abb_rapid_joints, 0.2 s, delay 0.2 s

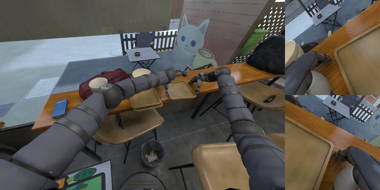R joints 50 35 -16 63 49 -74 -6, 689 -389 1017, -1 14 -99, 100 9 0, 96, tips 15 -12 123, 21 104 125, 4 106 125, -13 107 121, -28 103 103. L joints 82 -14 -89 46 48 -69 80, 662 -159 1027, 2 -13 -99, -99 -16 0, 96, tips 15 12 123, 21 -106 124, 4 -107 125, -13 -106 122, -28 -104 102. Torso joints 780. Base. Head 0 45. Camera 132 -1 1494, 71 0 -71, 0 -100 0
T_ROB_R: MoveAbsJ [50.3,35.2,-16.4,63.1,49.2,-73.5,-5.7], vmax, fine, tool0;
T_ROB_R: g_MoveTo 96.0;
T_ROB_R: Set_thumb [15.1,-12.5,122.9];
T_ROB_R: Set_index [21.3,104.5,124.7];
T_ROB_R: Set_middle [3.8,106.1,125.0];
T_ROB_R: Set_ring [-12.8,106.9,121.2];
T_ROB_R: Set_little [-27.8,103.4,102.8];
T_ROB_L: MoveAbsJ [82.1,-14.4,-88.9,45.8,48.1,-69.3,79.6], vmax, fine, tool0;
T_ROB_L: g_MoveTo 96.0;
T_ROB_L: Set_thumb [15.0,12.0,123.0];
T_ROB_L: Set_index [21.2,-106.2,124.0];
T_ROB_L: Set_middle [4.0,-106.7,125.5];
T_ROB_L: Set_ring [-12.5,-106.5,121.6];
T_ROB_L: Set_little [-28.3,-103.7,102.5];
Set_torso [780.3];
Set_base [0.0,0.0,0.0];
Set_head [0.1,45.0];

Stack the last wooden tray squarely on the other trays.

T_ROB_R: MoveAbsJ [49.6,35.3,-18.3,66.0,49.2,-73.4,-2.4], vmax, fine, tool0;
T_ROB_R: Set_thumb [15.2,-12.5,123.1];
T_ROB_R: Set_index [21.3,106.4,123.6];
T_ROB_R: Set_middle [3.8,106.3,124.9];
T_ROB_R: Set_ring [-12.8,107.1,121.1];
T_ROB_R: Set_little [-28.0,104.6,102.4];
T_ROB_L: MoveAbsJ [81.0,-16.0,-89.2,43.3,47.3,-68.3,79.9], vmax, fine, tool0;
T_ROB_L: Set_thumb [15.0,12.2,123.4];
T_ROB_L: Set_index [22.1,-107.2,123.9];
T_ROB_L: Set_middle [4.0,-106.5,125.5];
T_ROB_L: Set_ring [-12.5,-106.6,121.6];
T_ROB_L: Set_little [-27.8,-103.0,102.8];
